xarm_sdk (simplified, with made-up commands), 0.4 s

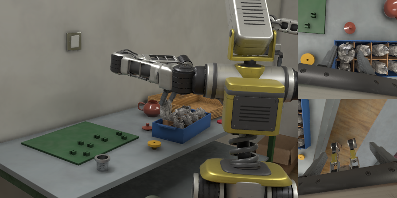R 384 -125 339, 0 0 -100, 0 -100 0, 110. L 414 290 169, 27 33 -90, 78 -62 0, 52. Base. Camera -1279 243 619, 96 7 -25, 8 -100 4
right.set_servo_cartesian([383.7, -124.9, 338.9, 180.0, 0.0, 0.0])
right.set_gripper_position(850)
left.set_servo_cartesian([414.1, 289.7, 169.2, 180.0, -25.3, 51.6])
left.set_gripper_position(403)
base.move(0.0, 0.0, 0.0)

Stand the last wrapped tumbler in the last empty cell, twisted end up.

left.set_servo_cartesian([414.4, 290.8, 153.9, 180.0, -25.0, 51.6])
left.set_gripper_position(358)
